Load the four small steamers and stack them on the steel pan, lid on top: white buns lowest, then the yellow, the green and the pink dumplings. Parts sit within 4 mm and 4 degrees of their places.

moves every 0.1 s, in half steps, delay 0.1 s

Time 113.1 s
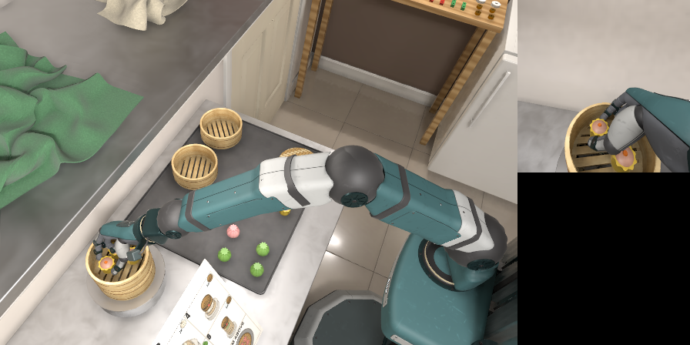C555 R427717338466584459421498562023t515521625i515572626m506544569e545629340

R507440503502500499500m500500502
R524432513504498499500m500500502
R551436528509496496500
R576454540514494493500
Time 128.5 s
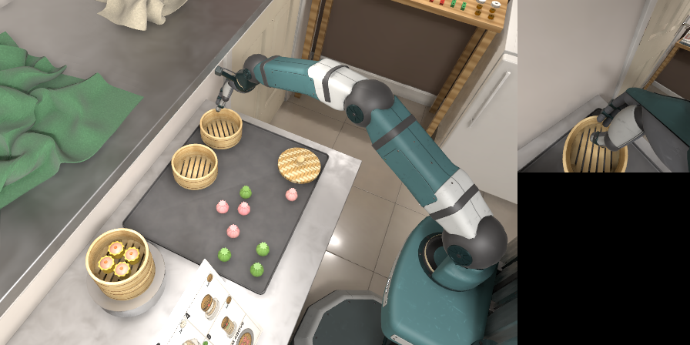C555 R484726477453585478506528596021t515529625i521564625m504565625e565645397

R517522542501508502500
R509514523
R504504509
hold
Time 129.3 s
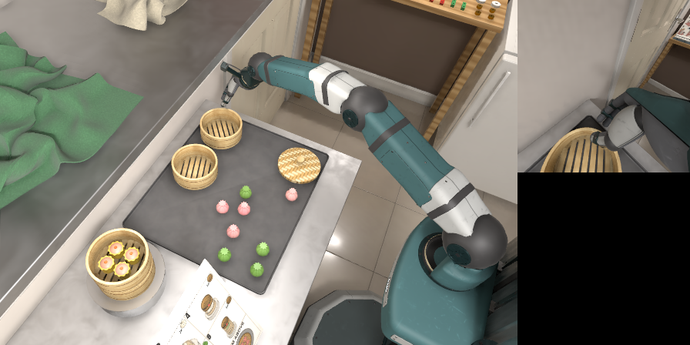C555 R486731483451585480509528596021t515529625i521564625m504565625e565652400

R498554501
R498548501
R500534500
R502522499
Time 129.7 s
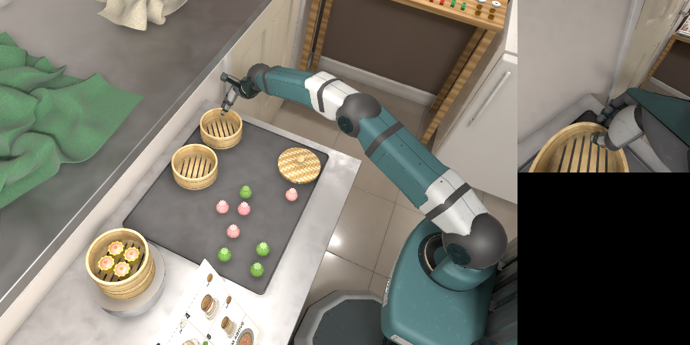C555 R486740483451585480509528596021t515529625i521564625m504565625e564658401

R502510499
R500504500
hold
hold
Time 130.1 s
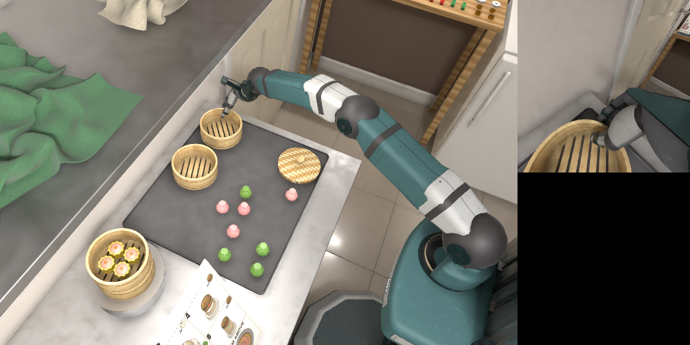C555 R486742483451585480509528596021t515529625i521564625m504565625e564659402

Rt500506500i500496500m500496500
hold
Rt500506500m500496500
Rt500505500i500496500m500495500
Rt500505500i500496500
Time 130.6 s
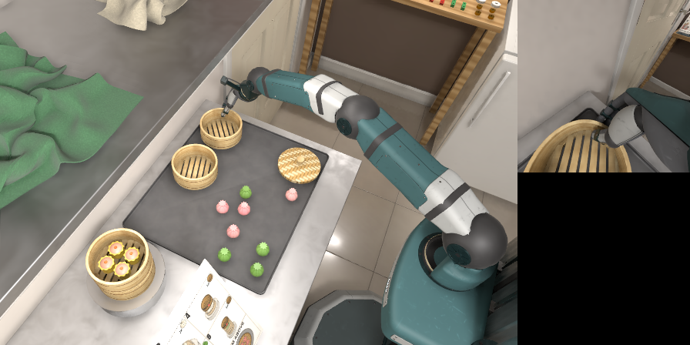C555 R486742483451585480509528596011t515535625i521560625m504561625e564659402

Rt500505500i500496500m500495500
Rt500505500i500496500m499500500
Rt500505500i500496500m500501500
Rt500500499i500496500
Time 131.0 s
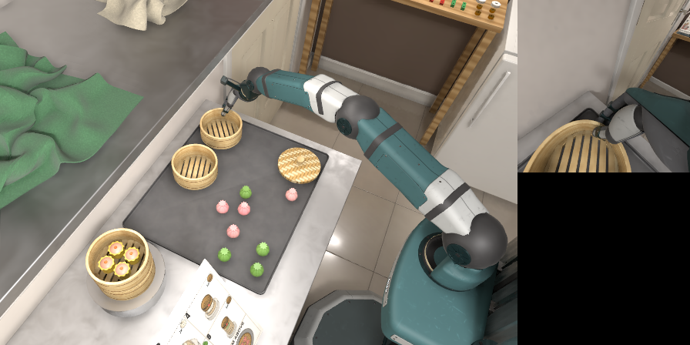C555 R486742483451585480509528596003t515539625i521556625m504558626e564659402

Rt500505498i500498499m500498499
Rt501511496i500495498m500496499
Rt502516495i500493497m500494498
R500498500
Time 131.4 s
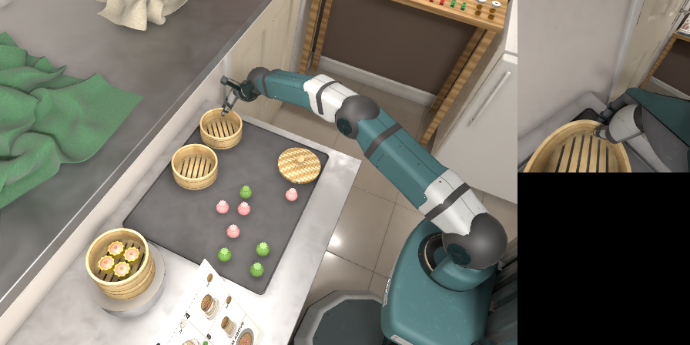C555 R486742483451585480509528596001t515541624i521555625m504558625e564659402

R500486500i499492497
R499470498
R498448494t502515494i499491496
R494430487499498498500
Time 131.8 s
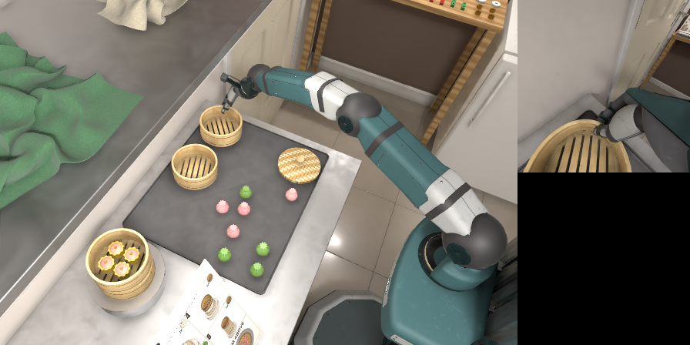C555 R486736483451585480509528596000t515541624i521555625m504558625e564655401

R486414473499496498500m500494497
R478410454500494500500
R469414437500490500500
R461428422499488498500
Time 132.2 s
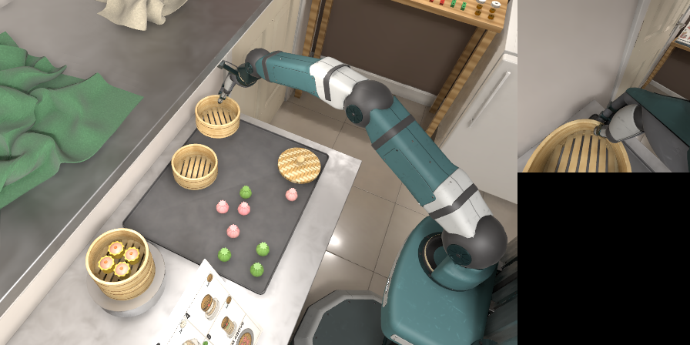C555 R482718475452585478505528596000t515541624i521555625m504557625e565640395

R455440414499486498500
R454450408500486500500
R453456404500484500500
R452462402499484498500
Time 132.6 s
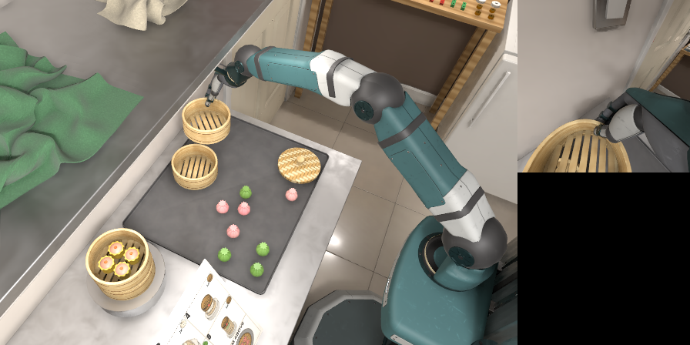C555 R473707456455585473495527596000t515541624i521555625m504557625e564629385

R449468401499484498500
R448470400499484498500
R450472399500484500500
R448474397500484500500
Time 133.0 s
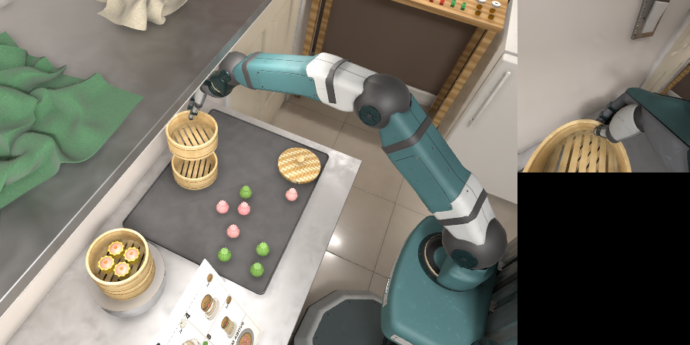C555 R463701436458585468483528595000t515541624i521555625m504557625e561623376

R448478397500482500500
R448478397499482498500
R448480397499482498500
R448482397500484500500
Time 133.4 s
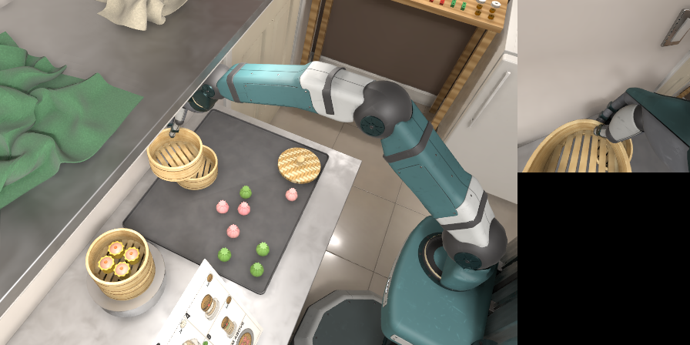C555 R453697415463585462471528592000t515541624i521555625m504557625e558621368

R448482397500482500500
R450484396500482500500
R450486396500484500500
R447486395498484501500
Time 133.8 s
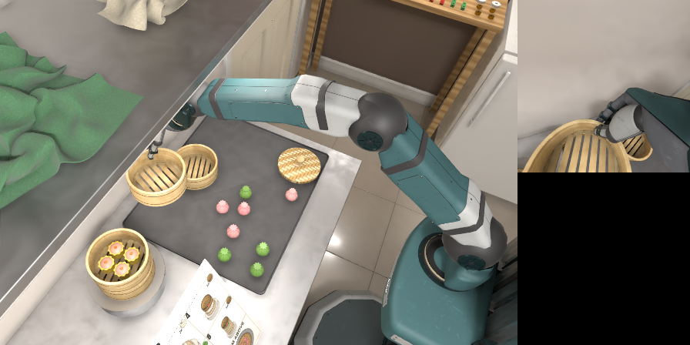C555 R443693394468585458460528587000t515541624i521555625m504557625e554621360

R447488395500482500500
R449490394500482500500
R450492396500484500500
R451496398498484501500
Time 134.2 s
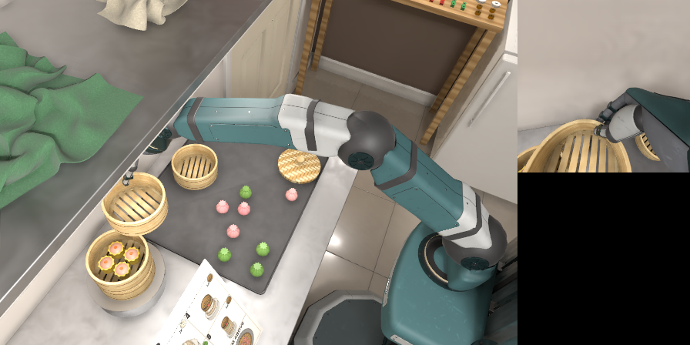C555 R432691372474585454449528581000t515541624i521555625m504557625e549626353

R454504405500486500500
R459512416500488500500
R471520440500492500500
R484524463500494500500
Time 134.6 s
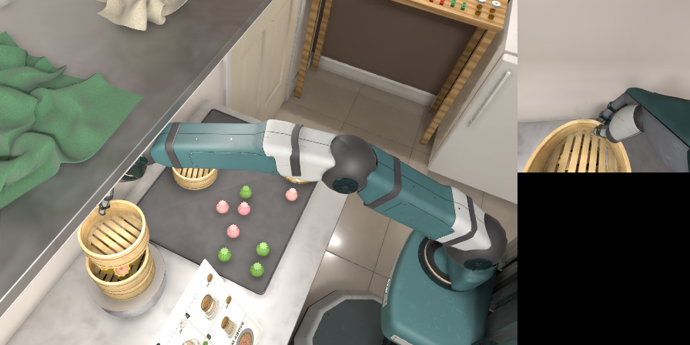C555 R424694356478585452442528576000t515541624i521555625m504557625e542634347

R494516485
R498504494498500501500
R501500497
hold
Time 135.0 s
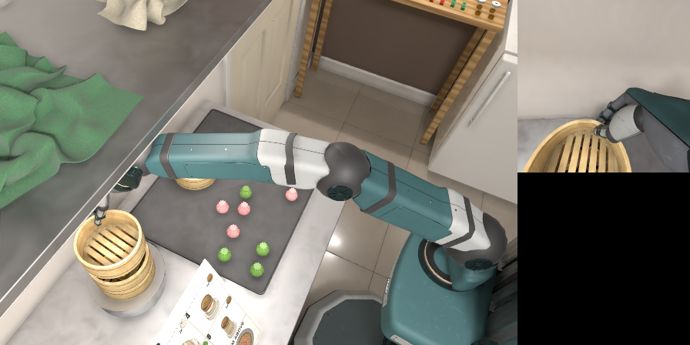C555 R423696354479585452441528576000t515541624i521555625m504557625e542635347

hold
hold
R503512501501500504500
R506524501500500507500
R506528501
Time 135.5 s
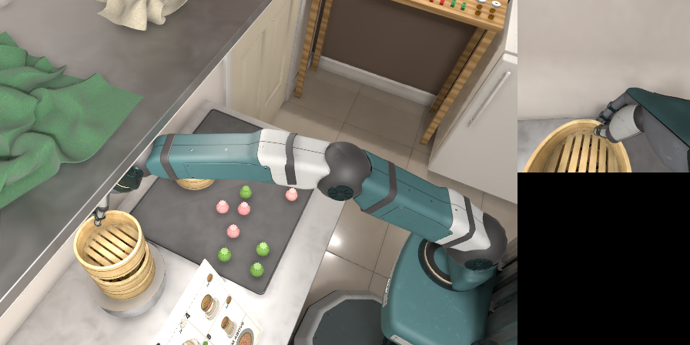C555 R424698354477585452441527576000t515541624i521555625m504557625e543633347

R503526501
R500524500t503515495
R500516500
R500506500
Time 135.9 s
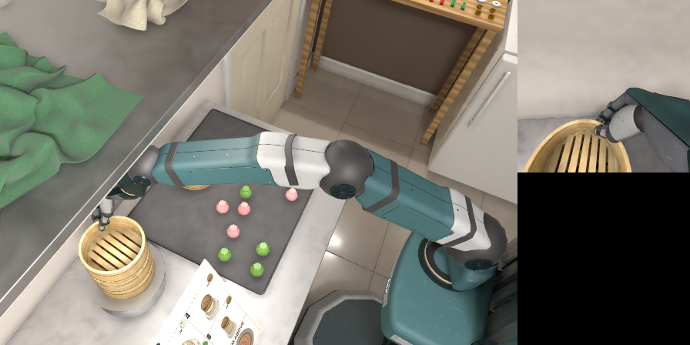C555 R424703354476584452441526576000t515541624i521555625m504557625e542634347

hold
hold
R500502500500500500500t501507498i500495499m501497499
Rt500499500i500499500m500500501
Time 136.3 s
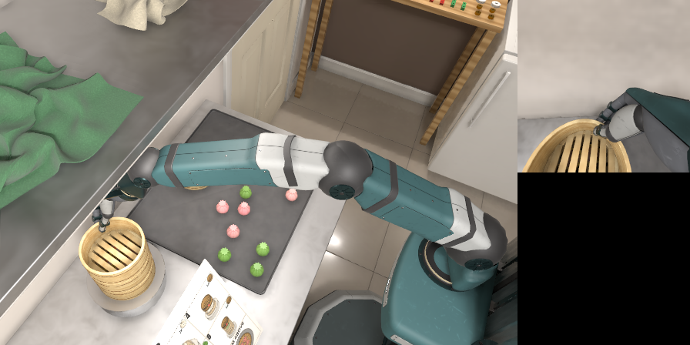C555 R424703354476584452441526576000t515541625i521555625m504557625e542634347

Rt500498500i500502500m500502500
Rt500496500i500504500m499504500
Rt500491499i500508499m500508499
Rt500491499i500508500m500506500
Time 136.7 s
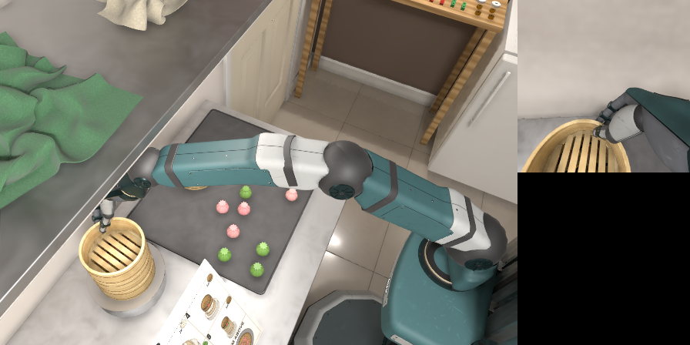C555 R424704354476584452441526576006t515538625i521558625m503560625e542634347

Rt500494499i500504500m501501500
R500498500t500498500
R500492500
R500484500
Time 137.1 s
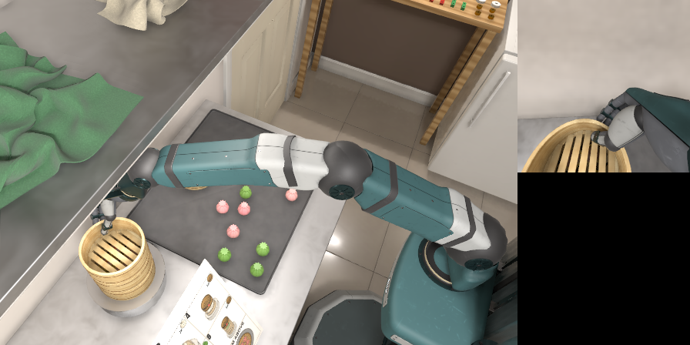C555 R424703354476584452441526576017t515531624i521563625m504563625e542634347

R503470501
R505456504
R512450514500502500500
R524454527500504500500
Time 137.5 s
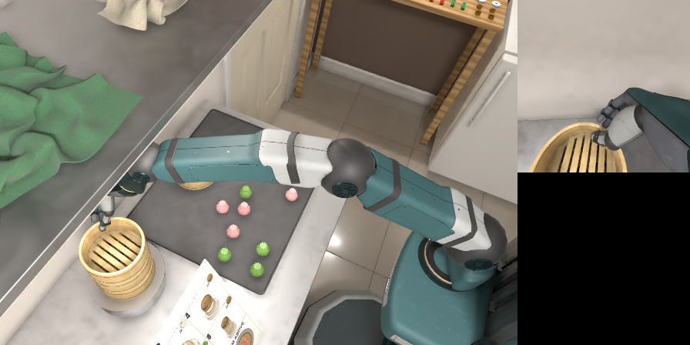C555 R424696354476584452441526576017t515531624i521563625m504562625e544631347

R529462531500506500500
R525472529
R515486519
R506496508
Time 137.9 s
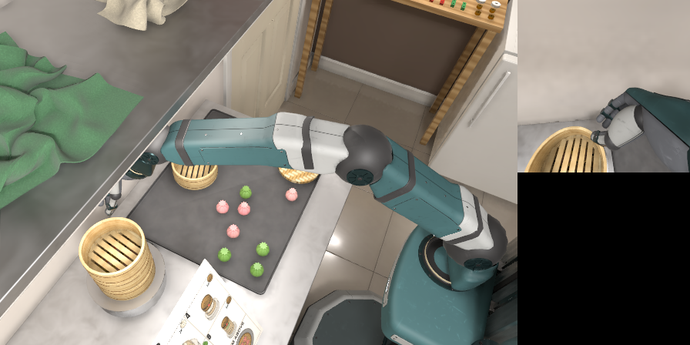C555 R429689360474584453443526578017t515531624i521563625m504562625e549624349

R502500503
hold
hold
Rt500499500i500502501
Rt500490502i499512503m500494496
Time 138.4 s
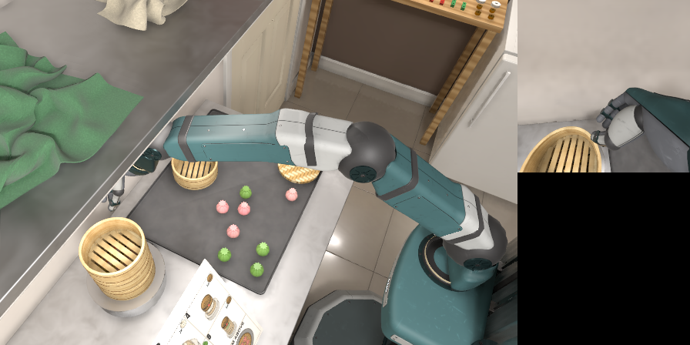C555 R430689361474585453443526578017t515531624i521563625m504562625e549624349

Rt500475502i497527502m501482477
Rt500465500i496534499m501482461
Rt500466497i495531496m502488460
Rm501498472
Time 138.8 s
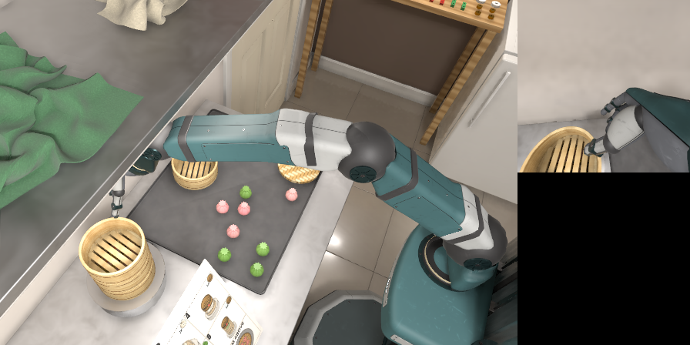C555 R430689361474585453443526578056t515499626i517597626m506543588e549624349

hold
Rm500501494
hold
R508502504500502500500t500515501i499489501
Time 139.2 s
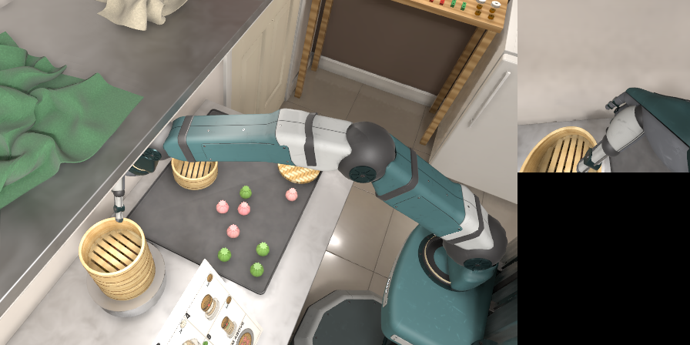C555 R430689361474585453443526578071t515488623i515605624m506544575e549624349

R520508511
R535516522500504500500t500514501i500487501
R549524532503502501500t500511500i500488500
R563534542506500501500t500512500i500487500
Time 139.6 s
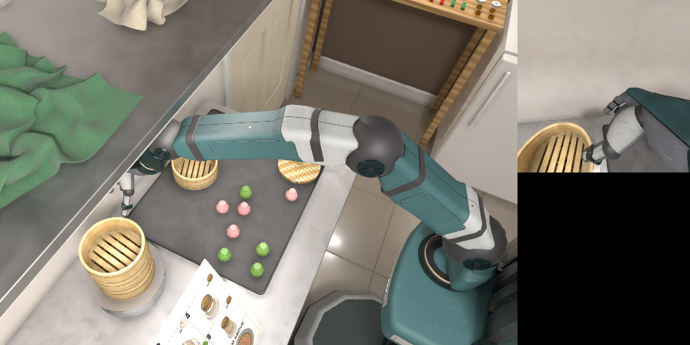C555 R436692365473585455445525580048t515505625i515590625m506544575e553619350

R575540548510496500500t500512500i500488500
R580542552513494501500t500510500i500488500
R582542553513494501500t500509500i500488500
R584544554514496500500t500509500i500488500
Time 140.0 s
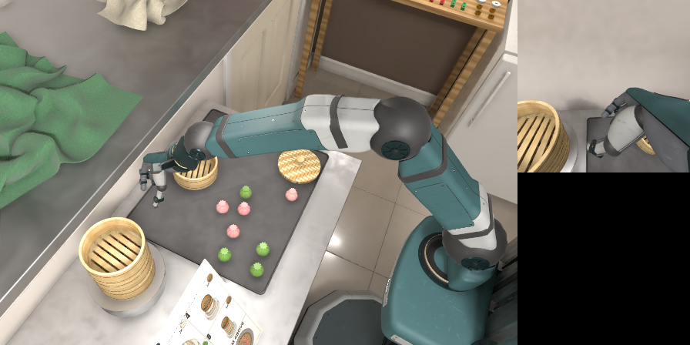C555 R452701375473588461442518579027t515518625i515575625m506544574e562611353

R584544554513496498500t500509500i500495500
R581544554513496498500t500503500i500495500
R581544554513496498500t500504500
R584546554513496498500t500503499i500495499
